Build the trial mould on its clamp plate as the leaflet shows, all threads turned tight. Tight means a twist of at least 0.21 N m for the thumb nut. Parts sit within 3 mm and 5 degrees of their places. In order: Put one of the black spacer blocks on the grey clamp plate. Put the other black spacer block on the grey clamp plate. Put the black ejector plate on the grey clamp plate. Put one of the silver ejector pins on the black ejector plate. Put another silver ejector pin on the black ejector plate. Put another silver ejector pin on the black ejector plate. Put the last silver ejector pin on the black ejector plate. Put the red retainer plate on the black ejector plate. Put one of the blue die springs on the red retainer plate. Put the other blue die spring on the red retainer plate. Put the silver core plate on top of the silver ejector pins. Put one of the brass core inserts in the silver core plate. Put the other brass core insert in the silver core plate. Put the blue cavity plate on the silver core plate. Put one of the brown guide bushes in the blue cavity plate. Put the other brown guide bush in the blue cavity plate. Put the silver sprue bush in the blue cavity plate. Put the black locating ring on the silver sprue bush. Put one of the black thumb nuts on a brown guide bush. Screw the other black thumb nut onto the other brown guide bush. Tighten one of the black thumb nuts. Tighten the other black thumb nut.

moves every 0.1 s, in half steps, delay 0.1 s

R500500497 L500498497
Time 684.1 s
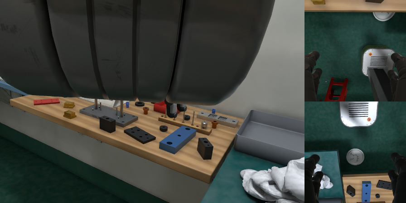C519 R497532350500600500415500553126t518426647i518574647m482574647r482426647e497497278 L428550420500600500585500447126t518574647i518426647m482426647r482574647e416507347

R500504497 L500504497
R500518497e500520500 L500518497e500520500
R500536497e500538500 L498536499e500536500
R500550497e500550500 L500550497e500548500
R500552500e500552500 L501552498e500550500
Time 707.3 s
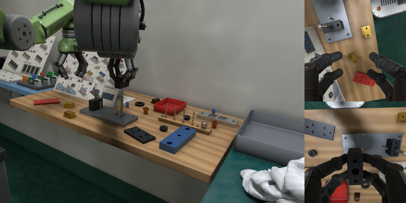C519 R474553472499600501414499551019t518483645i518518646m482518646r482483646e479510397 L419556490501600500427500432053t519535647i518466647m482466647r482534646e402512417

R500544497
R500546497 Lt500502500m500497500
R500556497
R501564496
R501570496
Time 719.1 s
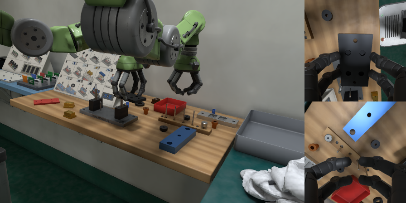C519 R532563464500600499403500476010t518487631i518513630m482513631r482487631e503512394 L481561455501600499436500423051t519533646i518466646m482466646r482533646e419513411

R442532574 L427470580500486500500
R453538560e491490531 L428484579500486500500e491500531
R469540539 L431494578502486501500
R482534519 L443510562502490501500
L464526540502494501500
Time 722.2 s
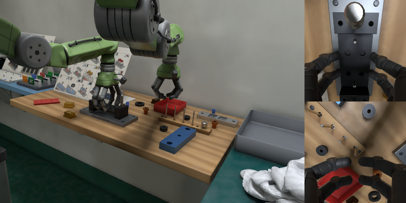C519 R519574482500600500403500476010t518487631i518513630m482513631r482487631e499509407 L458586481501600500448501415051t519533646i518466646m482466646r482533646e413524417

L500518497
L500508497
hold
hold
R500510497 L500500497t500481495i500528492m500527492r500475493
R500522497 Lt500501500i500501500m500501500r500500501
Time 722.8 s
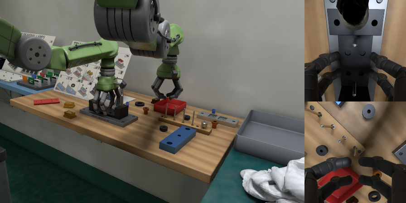C519 R519574482500600500403500476010t518487631i518513630m482513631r482487631e499509407 L458590481501600501448501415051t519533646i518466646m482466646r482533646e413526417

R498526496 Li500499500m500499500r500501500
R500522497 Lt500501500i500499500m500499500r500501500
R500512497 Lt500501500i500499500m500499500r500502500
R500504497 Lt500502500i500498500m500499500r500502500
L498492499t500508500i500493500m500493500r500508500
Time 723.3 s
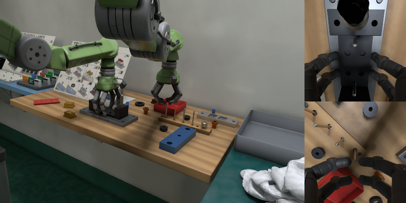C519 R519579482500600500403500476010t518487631i518513630m482513631r482487631e499511407 L459590481501600501448501415056t519535646i518463646m482463646r482535646e413526417

L498484499i500492500m500492500r500510501
L500476497i500495500m500494500r500507501
L500476497m500498500r500502500
L500484497i500501500
Lm500501500r500499500
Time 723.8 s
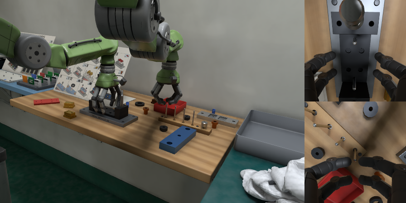C519 R519579482500600500403500476010t518487631i518513630m482513631r482487631e499511407 L458586481501600501448501415071t519543646i518456646m482456646r482544647e413524417

hold
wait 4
L501498496
hold
hold
hold
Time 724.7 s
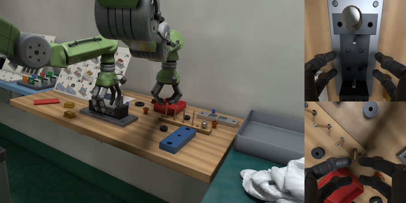C519 R519579482500600500403500476010t518487631i518513630m482513631r482487631e499511407 L459585480501600501448501415070t519543646i518457647m482457646r482543647e413524417

Rt500505500i500495500m500495500r500505500
hold
Rt500505500i500495500m500495500r500505500
Rt500504500i500495500m500495500r500505500
Rt500504500i500495500m500495500r500505500
Rt500499500i500499500m500499500r500501500
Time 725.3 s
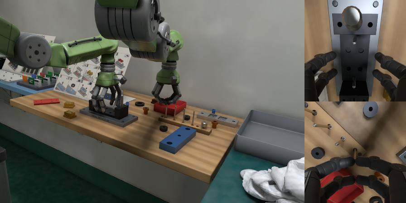C519 R519579482500600500403500476000t518493631i518508631m482507631r482493631e499511407 L459585480501600501448501415070t519543646i518457647m482457646r482543647e413524417

Rt500501498i500496497m500497497r500503497 L493490502500498500500
R500498497t500502497i500495496m500496496r500504496 L481472511500490500500
R500490497 L466454521500482500500
R500480497t500504498i500495497m500495498r500505498 L448442533500476500500
R498468499 L432440541500472500500e488480521
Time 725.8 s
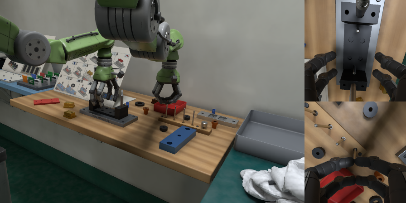C519 R519578482500600500403500476000t518492630i518507631m482506630r482494630e499511407 L454579484501600501455501411070t519543646i518457647m482457646r482543647e412522418

R497460498 L421446550499468502500e488484529
R484450498i500494497e500488503 L415454553499468502500e487480533
R460444496 L414460555499468502500
R434438494500498500500 L414460555502468501500
R415438492500496500500 L412460553502468501500
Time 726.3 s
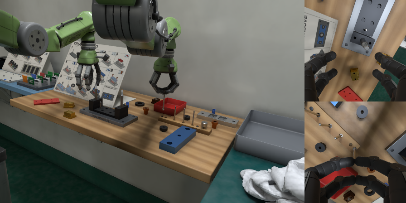C519 R514567482500600500403500476000t518492631i518507631m482506630r482494630e497509406 L433567497501600500481500402070t519543646i518457647m482457646r482543647e408517424

R405440492500494500500 L415460553502470501500
R401442494500492500500 L416462551500470503500
R401444494497492500500 L427466547500474503500
R401444494497494500500 L443472537500478500500
R409448492499496502500 L466480521500486500500
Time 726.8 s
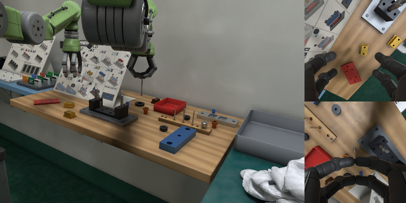C519 R489552481501600500405501470000t518492631i518507631m482506630r482494630e486507405 L413558511500600500507500400070t519543646i518457647m482457646r482543647e403510435

R423456491499496502500 L485488506
R443468491499496502500 L497494498
R464482494 L501498496
R477494497
R480502497500498500500
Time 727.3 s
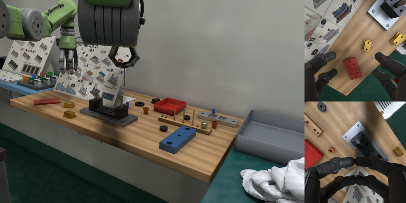C519 R473544480500600500405500467000t518492631i518507631m482506630r482494630e478502405 L409556513500600500511500401070t519543646i518457647m482457646r482543647e402508437

R477514497
R471532495500498500500
R471542495502496501500
R477540494
R481536495
